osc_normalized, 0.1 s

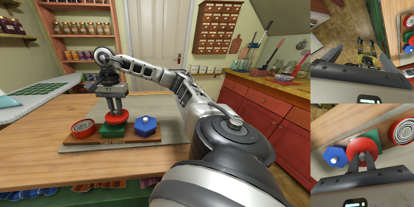R 411 -304 142, -3 4 -100, 91 43 -1, 20. L 367 170 456, 0 0 -100, 0 -100 0, 110. Base. Head -59 30. Camera 87 -78 386, 44 -75 -49, -86 -51 0

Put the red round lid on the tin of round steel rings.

[0.130, 0.077, -0.004, 0.000, 0.000, 0.000, 0.72, 0.000, 0.000, 0.000, 0.000, 0.000, 0.000, -1.00, 0.000, 0.000, 0.000, 0.000, 0.000]
